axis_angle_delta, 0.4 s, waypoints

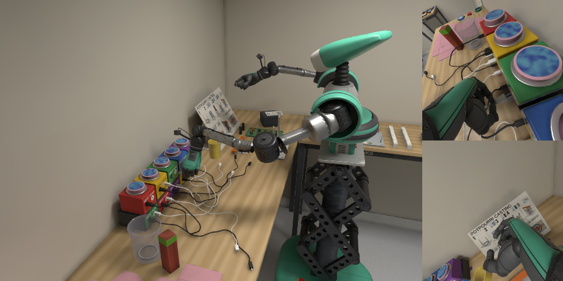R 552 -243 361, 51 72 -47, 76 -63 -16, 16, tips 17 25 107, 17 69 108, 7 44 74, -10 40 66, -21 39 60. L 632 326 98, 26 -24 -94, 7 -96 26, 0, tips 17 -38 107, 19 -53 109, 6 -45 63, -10 -43 56, -22 -42 51. Base. Camera 49 1494 895, 33 -84 -43, -94 -35 -4

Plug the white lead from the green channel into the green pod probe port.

right position: 0.0 0.0 0.0; gripper: 1.6; thumb: 0.0 0.0 0.0; middle: 0.0 0.0 0.0; ring: 0.0 0.0 0.0; little: 0.0 0.0 0.0
left position: 0.7 -0.1 0.0; rotation: -0.27 -0.69 -0.67 0.1; thumb: 0.2 -0.8 -0.4; index: 0.2 0.8 -0.5; middle: 0.0 0.0 0.0; ring: 0.0 0.0 0.0; little: 0.1 0.1 0.1
base: 0.0 0.0 0.0
